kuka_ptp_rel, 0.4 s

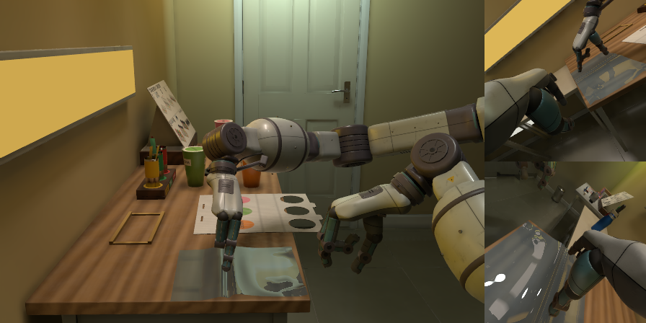R joints 101 29 -64 74 96 -74 -56, 849 -41 903, 10 2 -100, -4 100 1, 86, tips 22 -14 152, 22 130 153, 8 54 93. L joints 74 42 -45 139 24 -103 60, 622 121 956, 20 1 -98, -98 -1 -20, 20, tips 21 -30 154, 23 -86 155, 9 -54 93. Torso joints 388. Base. Camera 802 932 1359, 1 -97 -25, -100 -1 -1

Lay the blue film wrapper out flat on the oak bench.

R: PTP_REL {A1 -1.31, A2 0.01, A3 -1.25, A4 -0.74, A5 0.36, A6 1.61, A7 -2.44}
L: PTP_REL {A1 0.21, A2 -0.05, A3 0.10, A4 0.10, A5 0.14, A6 -0.21, A7 -0.01}
L: GRIP(20.2)
SET_torso({t1 -1.5})
